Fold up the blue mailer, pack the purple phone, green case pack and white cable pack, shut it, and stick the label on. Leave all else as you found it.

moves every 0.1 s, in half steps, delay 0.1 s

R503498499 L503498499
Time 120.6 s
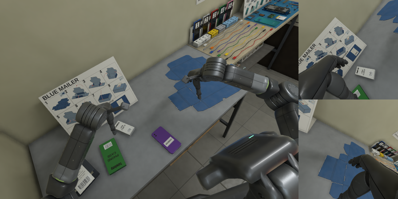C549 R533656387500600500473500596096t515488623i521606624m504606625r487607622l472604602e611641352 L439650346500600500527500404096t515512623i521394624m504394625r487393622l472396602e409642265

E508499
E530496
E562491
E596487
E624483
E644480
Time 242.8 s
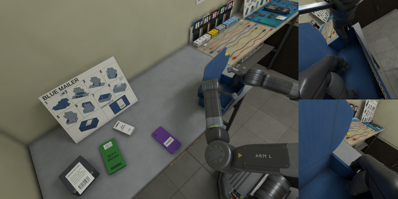C549 R595692423476595518545495589005t518535623i520556625m505552624r488552621l473554609e670670371 L565693397500600500444500417059t515490624i521416625m504416625r488416622l473413609e543649301

R463504550500504500500 L456498555500504500500
R461504549500504500500 L456498555502504501500
R464504545500504500500 L461498549502504501500
R476504530 L475498531
Rt498509498i500491497m500499500 L492498514l500499500
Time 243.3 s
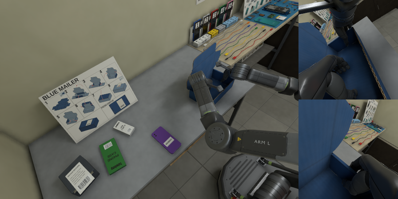C549 R586692435477595519549495587005t518535623i520556625m505552624r488552621l473554609e659664377 L555693410500600500441500419059t515490624i521416625m504416625r488416622l472414609e545643314

hold
R502504497t498511497i500490497m500498500r500499500l500499500
Ri500489496m500497499r500498500l500498500 L501498498
R501504498498500499500
hold
L502500501
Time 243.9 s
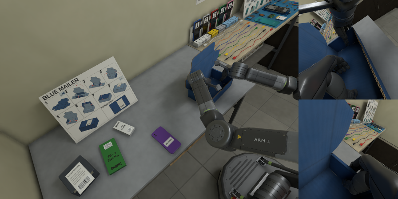C549 R585692436477595519549495587004t518535624i521556625m504552624r488550621l472552609e658664378 L554693411500600500441500419059t515490624i521416625m504416625r488416622l472413609e546642316

hold
hold
hold
Rt498509497i499492497 Lt500503500i500498500m500498500r500498500l500498500
R501500498t499503499i500497499m500499500
Rt500499500i500501500m500501500r500501500l500501500
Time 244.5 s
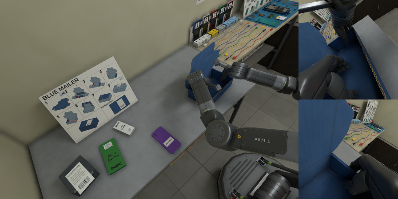C549 R585692436477595519549495587005t517534624i521556625m504552624r488550621l472552609e657663378 L554693411500600500441500419062t515491624i521415625m504415625r488415622l472411609e546642317

Rt500499500i500501500m500502500r500502500l500502500 L504496498
R502490497500496500500t500498500i500502500m500502500r500503500l500503500 L513488490
R502474497499490502500t500498500i500502500m500503500r500503500l500503500 L522476482
R503452500498482506500t499494500i500507500m500508500r500507500l500506500 L526452477
R508436503494474511500t498489500i500512500m500515501r500513500l500516500e527498527 L526428474e472486478
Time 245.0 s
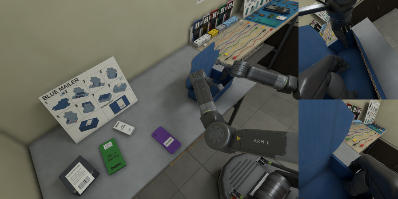C549 R585689435476595517545496589011t518531624i521559625m504555624r488553621l472555609e658664378 L557690409500600500441500419064t515493624i521414625m504414625r488414622l472411609e545643315

R509426507490470515500t498485500i500516500m500519501r500517500l500517501e536494539 L526414474500498500500
R512426507489470517500i500512500l500517500e538490543 L526416474501494498500
R516442505498472509500t499495500m500508500r500511500l500511499 L523422477505484497500
R523462503510474497500r500508500 L521432481508476493500
R527476501517476491500 L518444484508472493500
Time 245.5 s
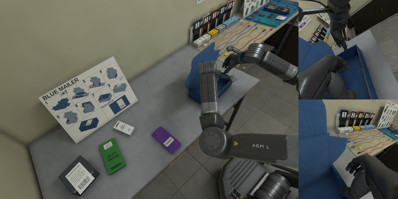C549 R588674437464593506523503597045t515516624i521576625m504576625r488573621l472578609e666662386 L563671404501600503447503415064t515493624i521414625m504414625r488414622l472411609e539639309

R528478500519478489500m500501500l500501500 L514452488508474493500
R530478501519478489500 L511470493507482495500
R530478501519476489500
R530478501519476489500
R527480501517478491500
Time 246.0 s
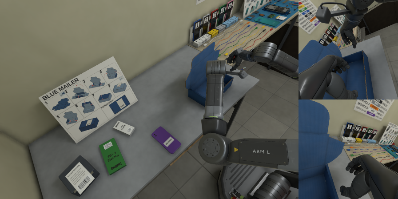C549 R595668437471595514502486599045t515517624i521577625m504577625r488577621l472579609e677662390 L565663402504600508461509408064t515493624i521414625m504414625r488414622l472411609e537641304

R518486499511486493500
hold
hold
hold
hold
hold
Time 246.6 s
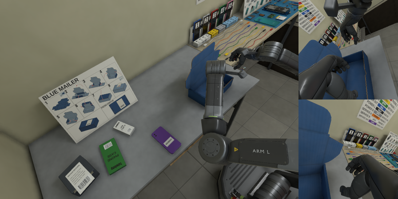C549 R598666438473595518494480598045t515517624i521577625m504577625r488577621l472579609e683661392 L565663402504600508461509408064t515493624i521414625m504414625r488414622l472411609e537641304

R504496498
hold
R502496497
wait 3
Li500499500
Lt500504501i501494501m500497501r500505499l500501500
Lt500511501i502489501m501491501r500524491l502516501
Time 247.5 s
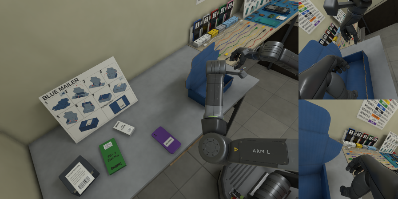C549 R598666437473595518494480598045t515517624i521577625m504577625r488577621l472579609e683661392 L565663402504600508461509408065t515493624i521413625m504414625r488414622l472411609e537641304

Lt500516500i502484500m502485501r502543469l506541489
Lt500514498i502490499m502484499r502537453l506546467
Lt500509498i501493498r502519460l503530453
Li501496499r501504479l501509466
Ll500500483
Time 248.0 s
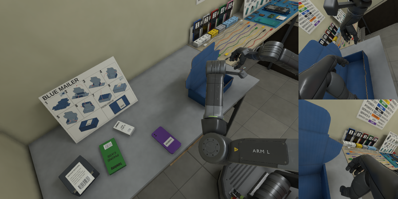C549 R598666437473595518494480598045t515517624i521577625m504577625r488577621l472579609e683661392 L565663402504600508461509408096t515512623i523396625m506395625r490460573l478462570e537641304

Lr500500498l501500497
Lr500500496l501499497
Lr500500498l501500498
Rt500496501i500505501m500502500r500498500 Lr500500498
Rt500487502i501514502m500510502r500485494l501493500 Lr500500499l500500499
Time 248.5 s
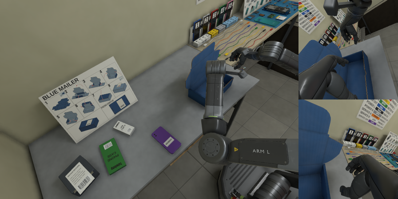C549 R598666437473595518494480598046t515516624i521577625m504577625r488577621l472579609e683661392 L565663402504600508461509408096t515513623i524394624m506394625r490460568l479461560e537641304

Rt500479501i502524500m501520501r502466473l504475491
Rt500478499i503522498m502525500r502466455l507462471
Rt500484497i502514497m502519498r503482459l505470457
Rr501496476l502487463
Rl501498483
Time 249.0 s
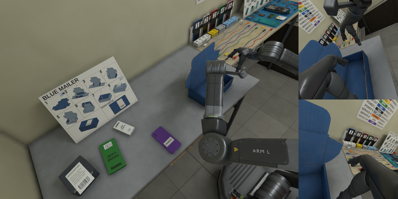C549 R598666437473595518494480598096t515490624i524605625m506605626r490540574l479539572e683661392 L565663402504600508461509408096t515513623i524394624m506394625r490460567l479461559e537641304

Rm500501500r500500494l501499494
R503496500500496500500t500501500i500499500m500499500l500500497 L493500492499502502500t500498501i500502501m500501501
R512492497498484496500t500506502i500497501m500496501l500500497 L461504469500506503500
R525490494499474492500t500501500i500499500m500498500l500501498 L427510444499512504500
R532488492497468490500 L408512429499514504500
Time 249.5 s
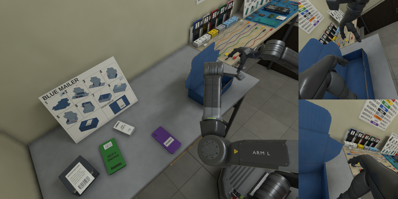C549 R599666437474595515487481597096t515491624i524604625m506604626r490540566l479539560e684661393 L560664399503600508458508409096t515511623i524396625m506395626r490460567l479461559e536640302

R532486492496466489500e552476528 L406514428498516503500
R531486494494464488500t500499500 L405514427499516502500
R532486495494464488500 L404514428498516503500
R532488495496464489500 L405514430499516504500
R531488494496464489500 L408514429499516504500
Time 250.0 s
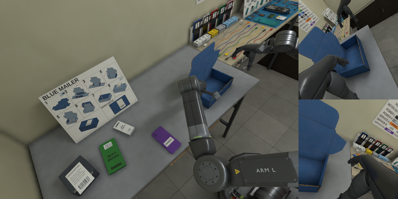C549 R607663435481598505457487589096t515489623i524604625m506604625r490540566l479539559e696655399 L537668381501600507446506416096t515511623i524396625m506395626r490460567l479461559e529637285

R531488494496466489500 L408514429499516504500
R531486494496466489500 L406512428498514503500
R531486494496466489500 L405512430498514503500
R528488494496468489500 L405514430498516503500
R519492495498480493500 L407514431498516506500
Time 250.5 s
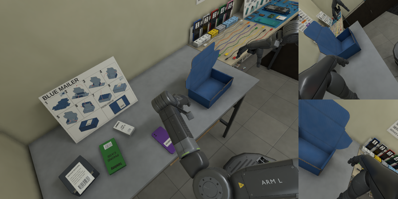C549 R615661434490599498432495573096t515489624i524604625m506604625r490540566l479539559e706648404 L513672364499600506436504424096t515511623i524396625m506395626r490460567l479461559e526632275

L408514429498516506500
L406512428498516506500
L413510433499514504500
L446506459
L481502485499504502500
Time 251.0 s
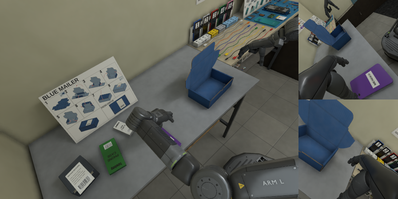C549 R616660433492600497428496569096t515489624i524604625m506604625r490540566l479539559e709646405 L490675347497600506426501432096t515511623i524396625m506395626r490460567l479461559e524628275

hold
L504496501
hold
hold
L516522487500498500500t500495501i500504501m500502500
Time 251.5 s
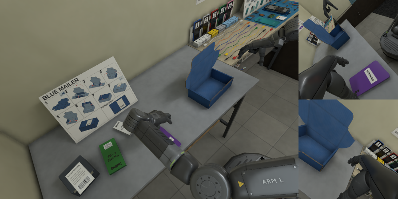C549 R616660433492600497428496569096t515489624i524604625m506604625r490540566l479539559e708646405 L490675346496600505426501433096t515511623i524396625m506395626r490460567l479461559e524627276

L529546477500496500500i500505501m500504500e510516459
L529566477i500504500
L517566485t500500501i500499500m500499500
L509560495t500494502i500502501m500502500r500499498l500499499
L504548498t500501500i500501500m500502500r500500499l500499500
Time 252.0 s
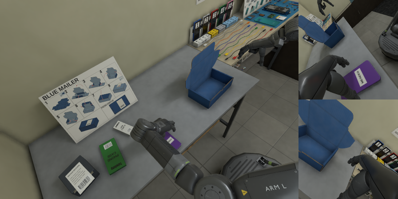C549 R616660433492600497428496569096t515489624i524604625m506604625r490540566l479539559e709646405 L494688343496600505427501432092t515506625i524399626m506398626r490460567l479461559e526631270

L503536500t500498500i500502500m500502500
L500526500t500489502i500505501m500505501r500500498l500500499
L501514498t501478502i499510501m500510500r500500497l501500497
L501508498t500503499i500498499m500500499r500500501l500501501
Lt500501500i500498500m500500499r500500501l500500501
